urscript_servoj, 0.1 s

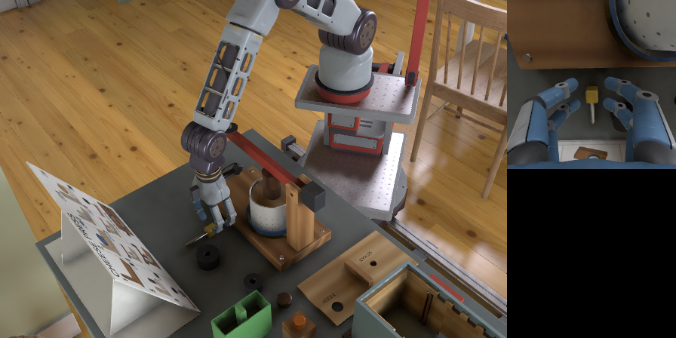R joints 20 45 94 0 40 -76, 850 -209 43, 0 0 -100, 56 83 0, 38, tips 18 -27 146, 18 27 147, -18 26 146, -18 -26 146. Torso joints 404. Base. Camera 1705 223 1087, -69 -26 -68, -30 95 -5
servoj([0.3534, 0.7870, 1.6487, -0.0037, 0.7039, -1.3241])
rq_move(178)
set_thumb([0.018, -0.027, 0.146])
set_index([0.018, 0.027, 0.147])
set_middle([-0.018, 0.026, 0.146])
set_ring([-0.018, -0.026, 0.146])
set_torso([0.404])
set_base([0.000, 0.000, 0.0000])

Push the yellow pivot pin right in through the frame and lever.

servoj([0.3534, 0.8131, 1.6503, -0.0038, 0.6741, -1.3240])
rq_move(177)
set_index([0.018, 0.028, 0.146])
set_middle([-0.018, 0.027, 0.147])
set_ring([-0.018, -0.027, 0.146])
set_base([0.000, 0.000, 0.0002])
